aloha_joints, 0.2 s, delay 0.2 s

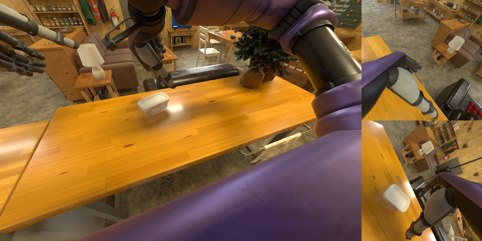R joints 116 26 -82 116 70 -102 58, 702 -119 218, 14 -36 -92, 94 33 1, 122, tips 26 -19 216, 27 182 217, 11 76 130, -17 70 116, -38 68 105. L joints 112 46 -74 116 69 -100 148, 818 254 316, 53 -51 -68, -44 -85 30, 168, tips 26 19 216, 37 -182 218, 7 -183 219, -22 -184 213, -49 -181 180. Torso joints 394. Camera 165 -28 470, 65 -25 -72, -35 -94 1
[1.958, 0.805, -1.287, 2.023, 1.200, -1.739, 2.583, 1.00, 0.026, 0.019, 0.216, 0.037, -0.182, 0.218, 0.007, -0.183, 0.219, -0.022, -0.184, 0.213, -0.049, -0.181, 0.180, 2.028, 0.457, -1.427, 2.026, 1.224, -1.778, 1.015, 0.72, 0.026, -0.019, 0.216, 0.027, 0.182, 0.217, 0.011, 0.076, 0.130, -0.017, 0.070, 0.116, -0.038, 0.068, 0.105, 0.394]

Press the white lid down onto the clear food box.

[1.958, 0.805, -1.288, 2.023, 1.200, -1.740, 2.582, 1.00, 0.026, 0.019, 0.216, 0.037, -0.182, 0.218, 0.007, -0.183, 0.219, -0.022, -0.184, 0.213, -0.049, -0.181, 0.180, 2.031, 0.451, -1.427, 2.018, 1.232, -1.786, 1.010, 0.73, 0.026, -0.019, 0.217, 0.027, 0.182, 0.218, 0.011, 0.076, 0.130, -0.017, 0.070, 0.116, -0.037, 0.068, 0.105, 0.394]
